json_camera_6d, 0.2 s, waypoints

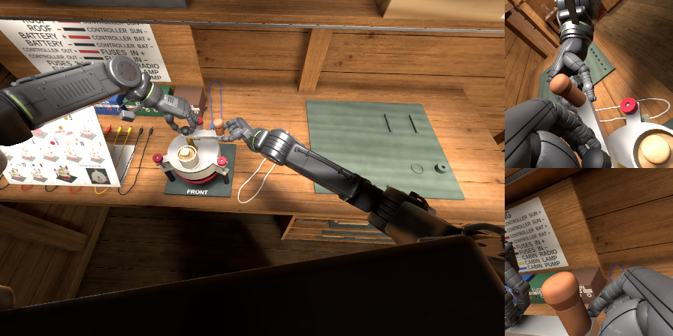R -92 -100 651, -86 22 45, 4 -87 50, 9, tips 13 24 104, 13 54 105, 5 38 52, -9 36 47, -18 35 43. L -196 -112 636, -2 50 87, -100 7 -6, 18, tips 13 -25 105, 20 -56 105, 5 -55 105, -9 -34 50, -18 -33 45. Base. Camera 1568, 0 -50 -87
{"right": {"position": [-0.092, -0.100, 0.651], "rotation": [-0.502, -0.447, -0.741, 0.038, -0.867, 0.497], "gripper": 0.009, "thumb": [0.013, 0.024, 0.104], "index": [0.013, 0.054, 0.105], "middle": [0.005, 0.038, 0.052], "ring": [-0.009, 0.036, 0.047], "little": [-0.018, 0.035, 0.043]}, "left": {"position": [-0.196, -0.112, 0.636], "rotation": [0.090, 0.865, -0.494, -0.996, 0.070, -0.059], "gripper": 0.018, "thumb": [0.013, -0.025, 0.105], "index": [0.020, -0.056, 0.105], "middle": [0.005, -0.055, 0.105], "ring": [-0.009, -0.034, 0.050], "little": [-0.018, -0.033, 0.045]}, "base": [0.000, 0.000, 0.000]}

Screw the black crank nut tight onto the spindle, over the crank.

{"right": {"position": [-0.091, -0.100, 0.651], "rotation": [-0.501, -0.446, -0.742, 0.037, -0.867, 0.497], "gripper": 0.000, "thumb": [0.017, 0.054, 0.091], "index": [0.019, 0.024, 0.089], "middle": [0.005, 0.037, 0.053], "ring": [-0.009, 0.037, 0.047], "little": [-0.018, 0.035, 0.043]}, "left": {"position": [-0.194, -0.112, 0.634], "rotation": [-0.306, 0.822, -0.480, -0.952, -0.266, 0.152], "gripper": 0.004, "thumb": [0.014, -0.037, 0.101], "index": [0.018, -0.047, 0.103], "middle": [0.005, -0.051, 0.104], "ring": [-0.008, -0.034, 0.049], "little": [-0.018, -0.034, 0.044]}, "base": [0.000, 0.000, 0.000]}
